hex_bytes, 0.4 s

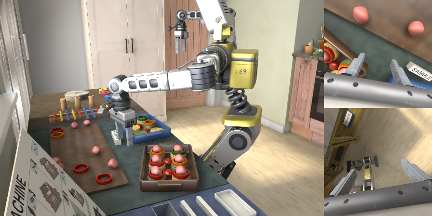R 112 191 1762, 0 100 0, 38 0 92, 110. L -146 423 961, 3 100 3, -59 0 81, 64. Base. Camera 502, -1 30 95, 100 2 0

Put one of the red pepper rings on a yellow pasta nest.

800800800800800800000BA34F47D18167219116BC800800800
